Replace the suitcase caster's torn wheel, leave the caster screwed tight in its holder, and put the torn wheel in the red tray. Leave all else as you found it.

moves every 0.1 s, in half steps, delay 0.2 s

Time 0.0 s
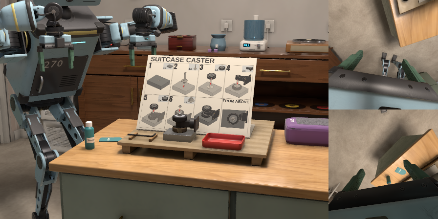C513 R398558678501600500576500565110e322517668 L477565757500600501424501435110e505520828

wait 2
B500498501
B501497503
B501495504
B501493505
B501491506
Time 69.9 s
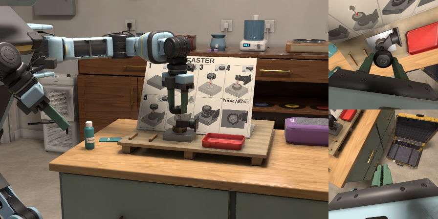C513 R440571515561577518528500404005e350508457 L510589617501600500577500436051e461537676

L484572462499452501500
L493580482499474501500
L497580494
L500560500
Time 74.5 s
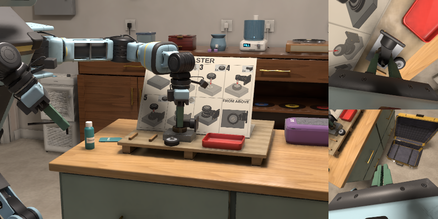C513 R440571515561577518528500404005e350508457 L513601625497600501507502400027e460540678

L501488501499500496500
L501474501496500493500
L500458500
L500446500
L497444500
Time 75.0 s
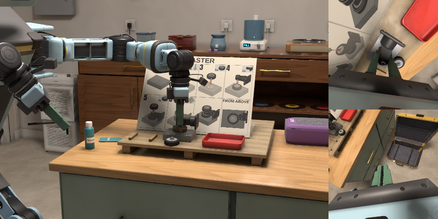C513 R440571515561577518528500404005e350508457 L513597625500600500507500400027e459538680

L490448501
L467462502501502499500
L445478502
L418494503499504499500
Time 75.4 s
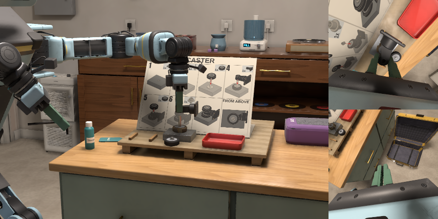C513 R440572515561577518528500404005e350508457 L512586625500600500507500400027e457536682

L398502503499506499500
L388506505499506499500
L390510503499504499500
L405524502499504501500
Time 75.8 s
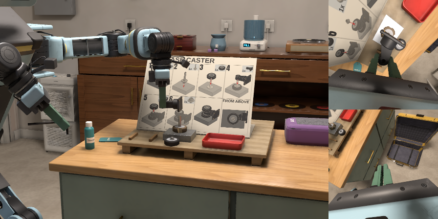C513 R440572515561577518529500404005e350508457 L496585626503600500504499400027e451536689

L426540500499504501500
L455562500
L477578500500500500500
L492580500
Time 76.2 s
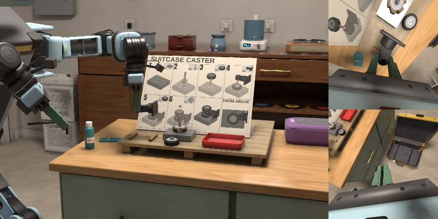C513 R440571515561577518528500404005e350508457 L475590626503600499501499400027e443536698

L497570500
L500548500
L500528500
hold
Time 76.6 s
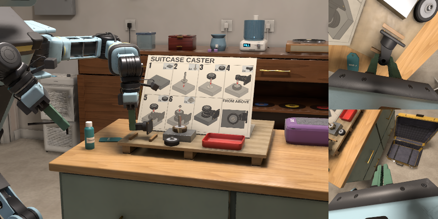C513 R440572515561577518528500404005e350508457 L472606626503600499501499400027e443538698

L500502500
hold
hold
L501502501500500500540
L501502501500500500540
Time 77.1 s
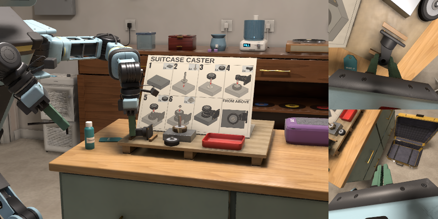C513 R440571515561577518528500404005e350508457 L472609626503600499501499400027e443539697

L500502500500500500535
hold
hold
hold
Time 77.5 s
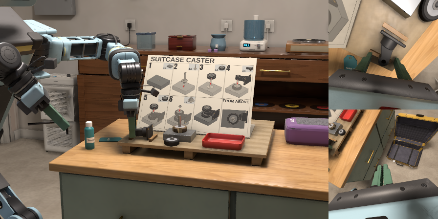C513 R440571515561577518528500404005e350508457 L472610626503600499501499400068e443539697

L500490500
L500476500
L500454500
L500432500
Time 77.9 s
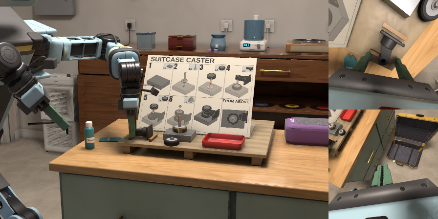C513 R440571515561577518528500404005e350508457 L472607626503600499501499400069e443539698

L510422501500498497500
L527426498504492493500
L554444500507482487500e524492481
L582466497508472480500e535492470
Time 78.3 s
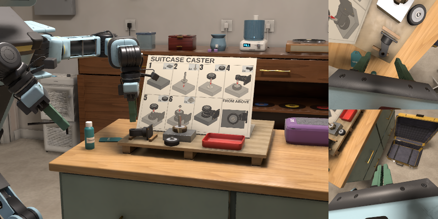C513 R440571515561577518528500404005e350508457 L474594627505600499502499400069e442537698

L605486497510464473500e539496463
L615494498511462469500
L612500498508464469500
L603504498505466469500
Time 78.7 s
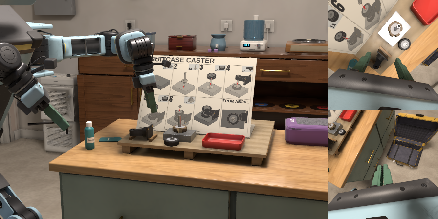C513 R440572515561577518528500404005e351507457 L493587626520598509524503403069e448536692

L581518498503474475500
L549540498503484483500
L524552498
L508548500
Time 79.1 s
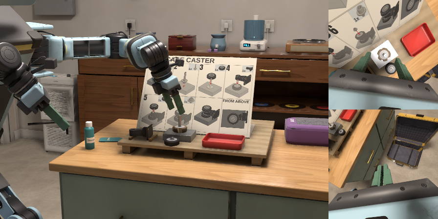C513 R440571515561577518528500404005e350507457 L513591626536591519547500412069e457538683

L500532500
L499514501
hold
L500500500
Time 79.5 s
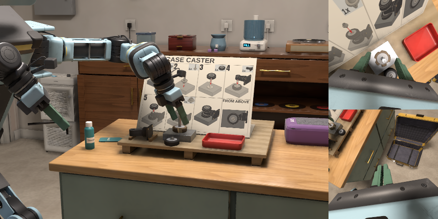C513 R440571515561577518528500404005e350507457 L514598626537591520547500412069e457540682

hold
L499508499
L500518497500498500500
L500526497
L499530499
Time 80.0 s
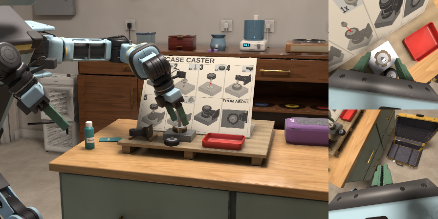C513 R440571515561577518528500404005e350507457 L514599626537591520547500412069e457540682

L500522500e501498499
L500510500
hold
hold
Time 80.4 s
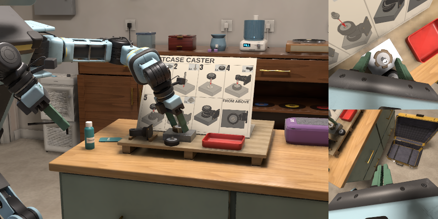C513 R440572515561577518528500404005e350508457 L514604625537591520548500412069e458541681

hold
L500500500500500500466
hold
hold
hold
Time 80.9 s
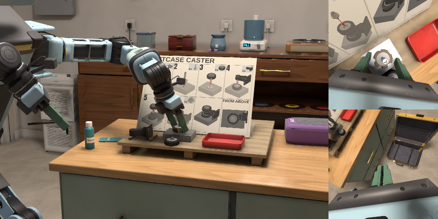C513 R440571515561577518528500404005e350507457 L514604625537591520548500412059e458541681

hold
hold
L500486500
L500472500
L500456500
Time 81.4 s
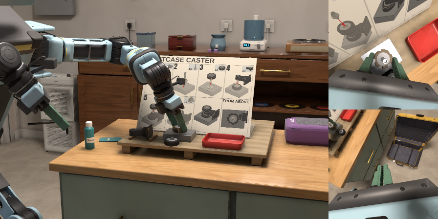C513 R440571515561577518528500404005e350507457 L514604625537591520548500412051e458541681

L500448500
L500444500
L500446500
L510458496
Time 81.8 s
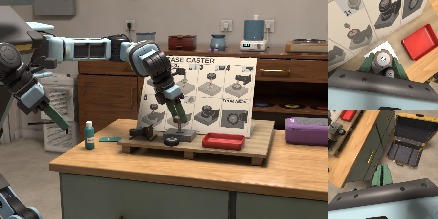C513 R440571515561577518528500404005e350507457 L514594625537591520548500412051e457539682

L524470487
L547490473
L568506463e532500445
L583516456501502499500e538500428
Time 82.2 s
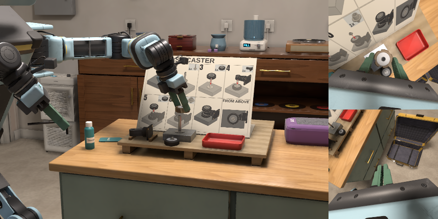C513 R440571515561577518528500404005e350507457 L518586623537591520548500412051e458537680

L593518449500502497500e538504416
L593518449e535508408
L590520451e531512401
L572532461e519514418
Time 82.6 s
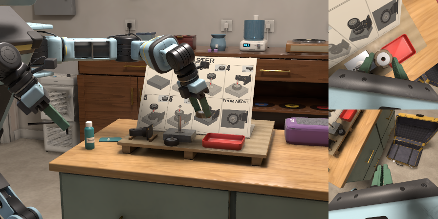C513 R440572515561577518528500404005e350508457 L536589613537591520547500412051e466538665

L549544473
L528544486
L511536494
L503522500
